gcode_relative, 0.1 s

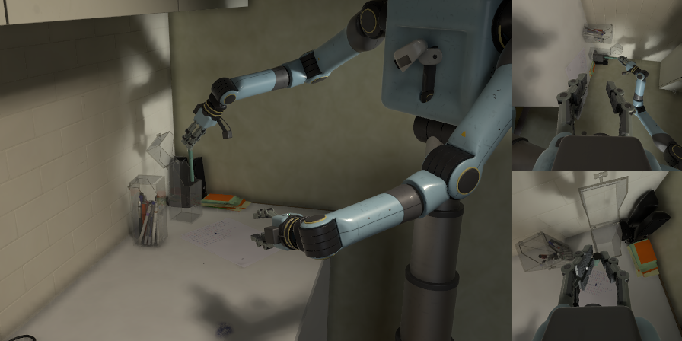R 415 -690 286, 32 -51 -80, -87 -49 -4, 13. L 520 -46 261, 1 -96 -27, 0 -27 96, 34. Camera 1078 919 755, -47 -83 -31, -87 49 0

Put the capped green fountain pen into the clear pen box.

T1 G91 G1 X0.2 Y-15.8 Z-0.9 A-0.9 B0.2 C0.2 S0.1
